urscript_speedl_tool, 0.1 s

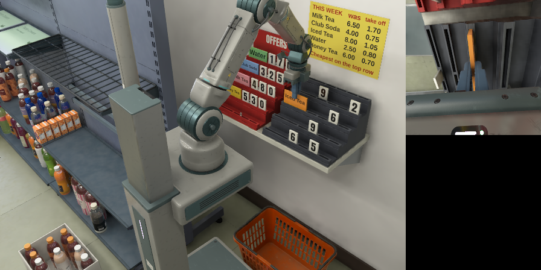R 312 861 1432, 0 100 0, 74 0 67, 5. Base. Camera 1016, -4 58 81, 100 7 0

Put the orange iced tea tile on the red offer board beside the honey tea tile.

speedl(in_tool([0.018, -0.008, -0.152, 0.00, 0.00, 0.00]), a=5)
rq_move(255)
set_base([0.000, 0.000, 0.00])
